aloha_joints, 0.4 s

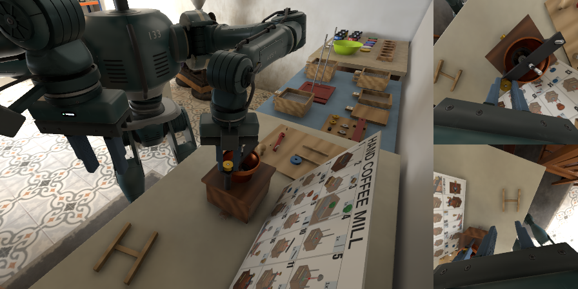R joints 108 27 -89 83 -75 101 87, 496 -118 274, 0 -1 -100, -50 -86 1, 40. L joints 103 28 -99 90 102 -88 36, 488 107 176, -1 1 -100, 42 91 0, 22. Torso joints 357. Base. Camera 804 -62 512, -72 32 -62, 42 91 -2
[1.796, 0.488, -1.722, 1.564, 1.775, -1.542, 0.624, 0.20, 1.879, 0.474, -1.548, 1.444, -1.317, 1.771, 1.524, 0.36, 0.357, 0.000, 0.000, 0.000]

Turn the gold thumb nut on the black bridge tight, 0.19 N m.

[1.752, 0.494, -1.666, 1.567, 1.737, -1.569, -0.302, 0.00, 1.878, 0.474, -1.549, 1.443, -1.317, 1.771, 1.523, 0.36, 0.356, 0.000, 0.000, 0.000]
